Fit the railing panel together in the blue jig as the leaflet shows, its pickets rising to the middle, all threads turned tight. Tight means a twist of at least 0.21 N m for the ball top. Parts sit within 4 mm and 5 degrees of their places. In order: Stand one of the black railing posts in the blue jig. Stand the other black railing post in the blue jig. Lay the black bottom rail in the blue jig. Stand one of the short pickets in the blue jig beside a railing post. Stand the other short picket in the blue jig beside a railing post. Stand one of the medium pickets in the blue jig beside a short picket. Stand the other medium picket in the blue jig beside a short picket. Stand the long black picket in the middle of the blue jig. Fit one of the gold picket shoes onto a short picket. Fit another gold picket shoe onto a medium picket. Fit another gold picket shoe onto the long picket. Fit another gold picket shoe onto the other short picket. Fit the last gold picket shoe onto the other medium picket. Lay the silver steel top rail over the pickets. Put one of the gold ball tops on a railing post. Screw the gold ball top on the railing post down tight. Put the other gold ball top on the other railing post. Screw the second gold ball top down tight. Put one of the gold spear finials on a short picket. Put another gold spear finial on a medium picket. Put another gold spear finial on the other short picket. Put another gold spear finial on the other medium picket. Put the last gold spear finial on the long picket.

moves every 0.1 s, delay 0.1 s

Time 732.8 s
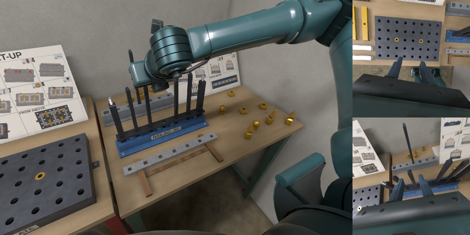C541 R481560355465564568589500546038e574513327 L403553278491594532596500528045e378516192 E473541

R487469531
R483483540
R481495545
R481508545500500500500
R482518543e476510509
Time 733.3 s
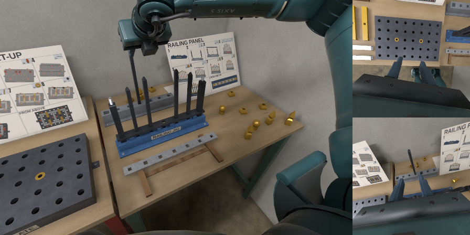C542 R474546372465565568589499546038e568510327 L403553278490594532596500528045e378516192 E473541

R483527539e477513509
R485534534e478517509
R488539528
R489540523
R491533516
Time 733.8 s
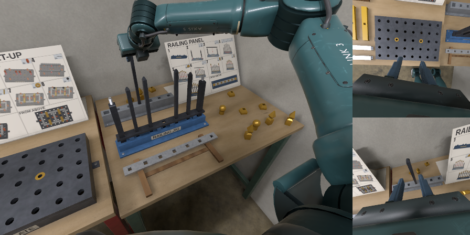C542 R465560392466565568589499546038e556518332 L403553278491594532596500528045e378516192 E473541

R494523511
R497511505
R500504502
hold
hold
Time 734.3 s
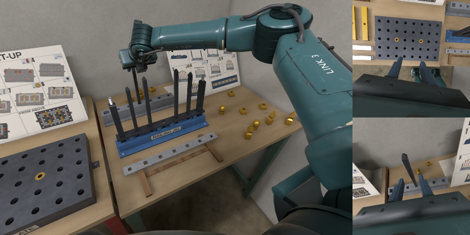C542 R462571397465565568589499546038e551524334 L403553278491594532596500528045e378516192 E473541

R496506507
R492513514501500499500
R491516517
R492515516
R493513514
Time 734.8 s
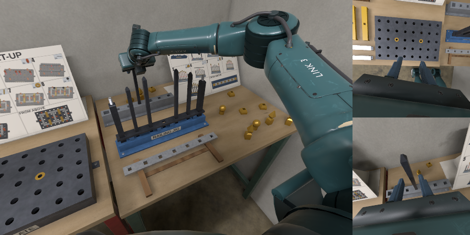C542 R460575401466565568589498546038e547527334 L403553278491594532596500528045e378516192 E473541

R493511512
R496506508
R499502502
hold
R501500500500500500462
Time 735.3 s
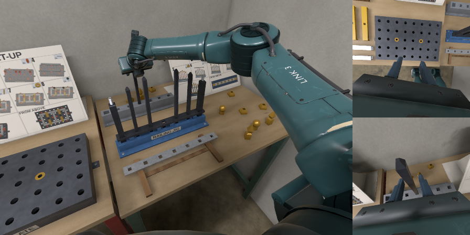C542 R457580406466564568589498546038e541531334 L403553278491594532596500528045e378516192 E473541

hold
R500500500
hold
hold
hold
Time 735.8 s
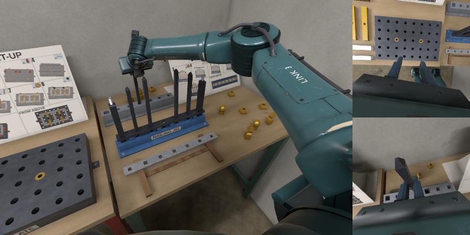C542 R457580406466564568589498546012e542531334 L403553278491594532596500528045e378516192 E473541

hold
hold
R500488500
R500475500e500486498
R500464500e501482497
R500463499e502483496
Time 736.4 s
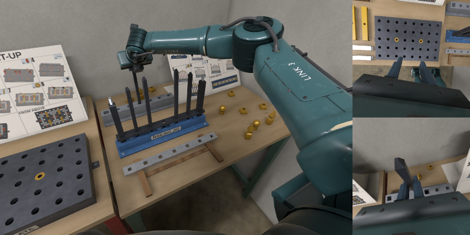C542 R457574406466565568589498546012e542529334 L403553278491594532596500528045e378516192 E473541

R501464499e501485497
R503466496e505485497
R513476485e520485498
R523487473e536486498
R530496465500500501500e544489497
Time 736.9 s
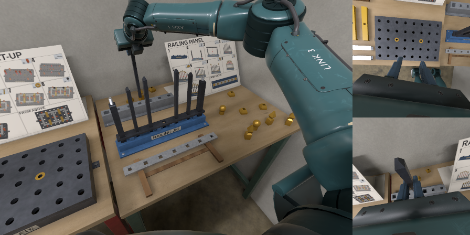C542 R461558402466564569589498546012e546520332 L403553278491594532596500528045e378516192 E473541

R533500462e546492494
R534502460e545495492
R534502460e542498491
R533502461500500500500e540500490
R531503463e536501489
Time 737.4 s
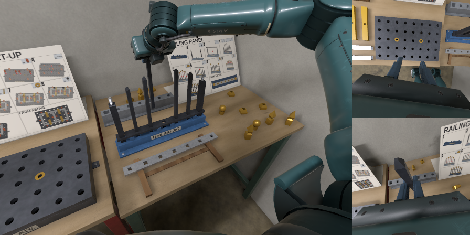C542 R479558382465564568589499546012e569516329 L403553278491594532596500528045e378516192 E473541

R524502471
R517501479
R508501489
hold
hold
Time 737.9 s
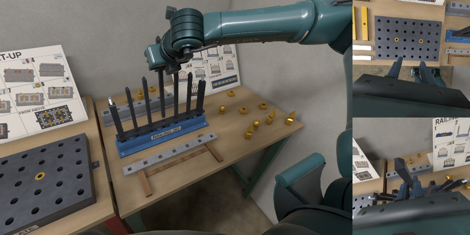C542 R488559370465564568589499546012e582517325 L403553278491594532596500528045e378516192 E473541

hold
R501508500
R500515500
R500516499499500500500
R500512499
R500513499
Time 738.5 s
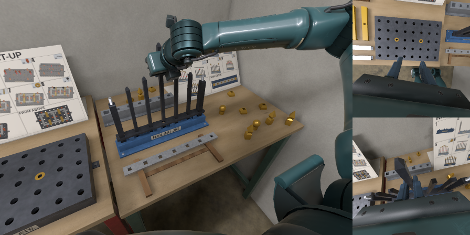C542 R488564370465564568589499546012e582519326 L403553278491594532596500528045e378516192 E473541

R500516500
R500521500e498506503
R500524499e498507503
R500523499e498508503
R500520499e498508503
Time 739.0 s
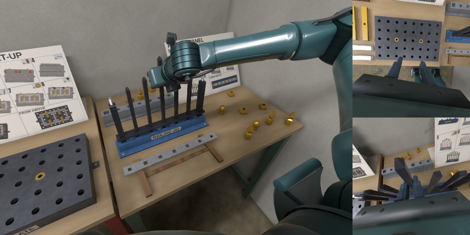C542 R488574370465564568589500546012e581523328 L403553278491594532596500528045e378516192 E473541

R500511499
hold
hold
hold
R500500500500500500513
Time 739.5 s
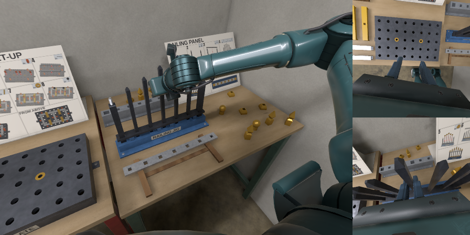C542 R488579370465564568589500546012e580526328 L403553278491594532596500528045e378516192 E473541

hold
hold
hold
R501499499
R505492492
R510484484500500500527
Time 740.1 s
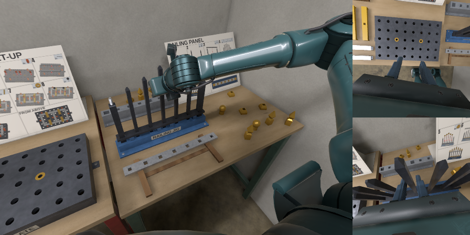C542 R488579370465564568589500546025e581526328 L403553278491594532596500528045e378516192 E473541

R519481481499501500500
R527485485498502499500
R536499499496503499500e530505483
R542512513495504499500e533510481
R546518520495504498500
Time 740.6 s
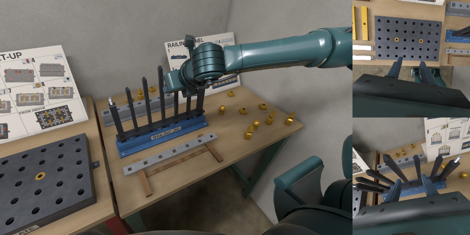C541 R502573365468567567590500543052e592525322 L403553278491594532596500528045e378516192 E473541

R546518521495504498500
R546518521495505498500
R546518520495505498500
R546518520494505499500
R546518520494505499500
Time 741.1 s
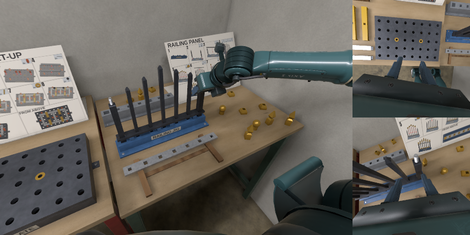C542 R527583376475574562593501536052e607534312 L403553278491594532596500528045e378516192 E473541

R545517520495505498500
R545517520495505498500
R546518520495505498500
R546517520495505498500
R545517520495505498500
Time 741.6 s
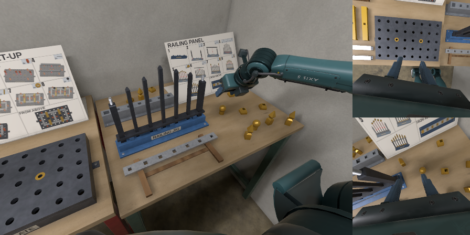C542 R551593387483581556596501527052e614539305 L403553278491594532596500528045e378516192 E473541

R545517520495505499500
R545519520495505498500
R543521519495505498500
R538526516495505498500
R532530513495505498500
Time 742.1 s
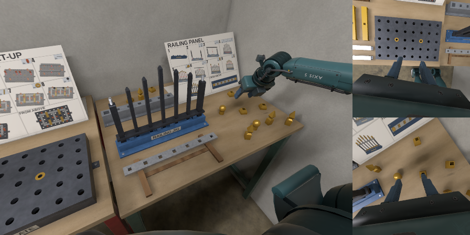C542 R575604398491587549598500518052e614540305 L403553278491594532596500528045e378516192 E473541

R521529508496504498500
R510524504498503499500e491499509
R503513501499502499500
hold
hold
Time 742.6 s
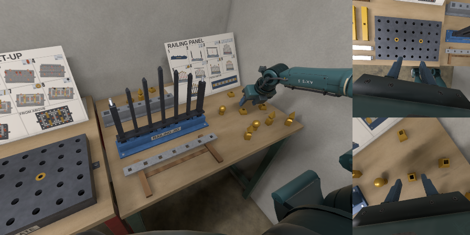C542 R583616401496589545599499512052e610541310 L403554278491594532596500528045e378516192 E473541

R500500500
R500502500
R500509502
R499517504
R499522505500501501500
R499523505
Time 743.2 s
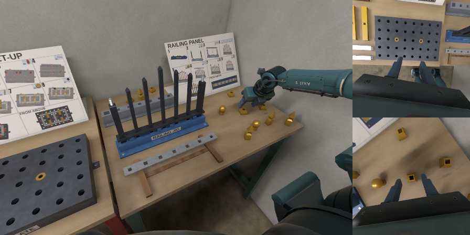C541 R583619402496589545599499512052e608541311 L403554278491594532596500528045e378516192 E473541

R499520504
R499516504
R500509502
R500503501
hold
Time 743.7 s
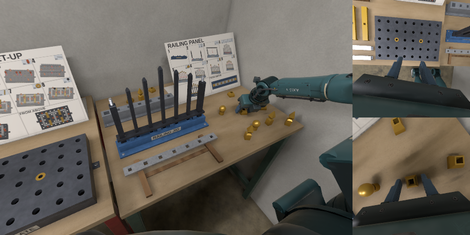C542 R582629403495589544599500511052e604544315 L403554278491594532596500528045e378516192 E473541

hold
R500500500500500500460
R500500500500500500460
R500500500500500500460
R500500500500500499461
hold
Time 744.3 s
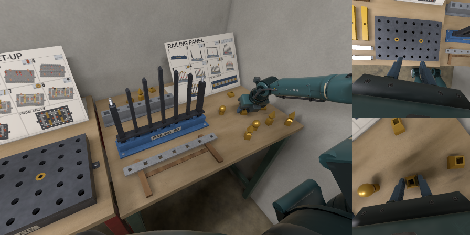C542 R582629404495589545599500511030e604544316 L403554278491594532596500528045e378516192 E473541

hold
hold
hold
R500487500
R499475500
R493469502500499501500
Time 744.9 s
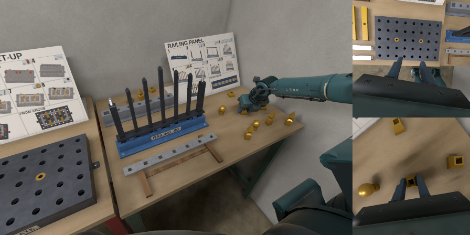C542 R582627404496589545599499511028e605543315 L403554278491594532596500528045e378516192 E473541

R484470504500498500500
R471473508500497500500
R460476511500496500500
R454477512500495500500
R455475512500495500500
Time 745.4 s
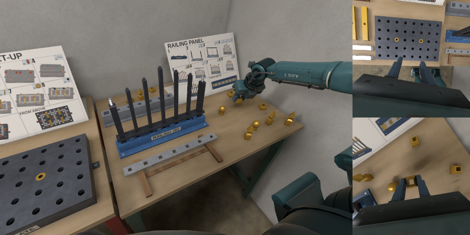C542 R571612407494589545599499516028e603540317 L403554278491594532596500528045e378516192 E473541

R458471509500495500500
R462466506500495500500
R467460502500495501500
R473456498500495501500
R478453495500495500500e494483501
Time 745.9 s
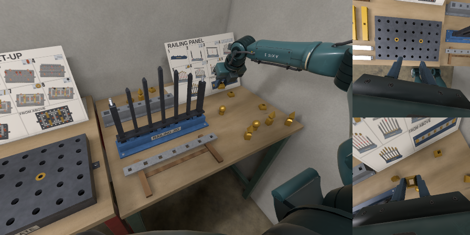C542 R549595411490589544597499524028e594535323 L403554278491594532596500528045e378516192 E473541

R482451493500495500500e495482500
R483451491500495500500e496483499
R481453489500495500500e496483498
R477458483500495500500e496484498
R472466476500494500500e498486497
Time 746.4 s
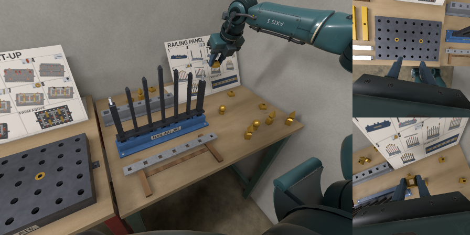C542 R539569407486589543594499533028e591525323 L403553278490594532596500528045e378516192 E473541

R468479469500494500500
R466492464500494500500
R466502463500495500500
R468506465499496500500
R474506472499496500500
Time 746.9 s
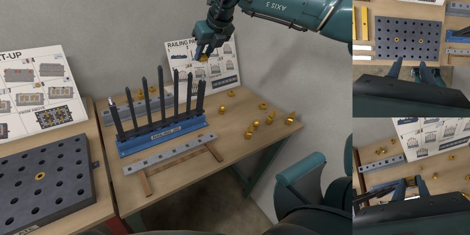C542 R522559390482589542591498542028e591520321 L403553278490594532596500528045e378516192 E473541

R482504480
R491502490500499501500
hold
hold
hold
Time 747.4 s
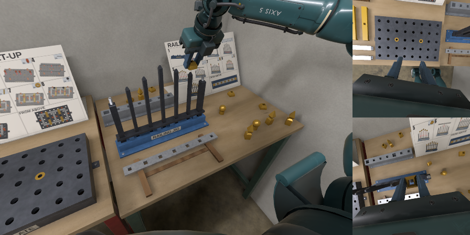C542 R514561381480589541589499546028e591520322 L403553278491594532596500528045e378516192 E473541

hold
R500507500500500499509
R499514501499500499500
R499515501
R500513501
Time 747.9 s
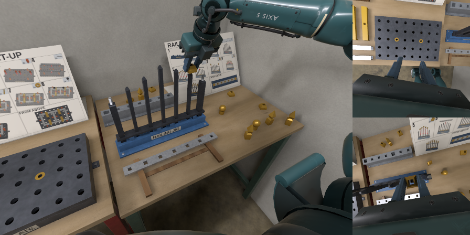C542 R514565381480589540589499546029e590521322 L403553278491594532596500528045e378516192 E473541

R500518500e501502500
R500523500501500500500
R500521500505500502500
R501517500509500504500
R500514500513500507500
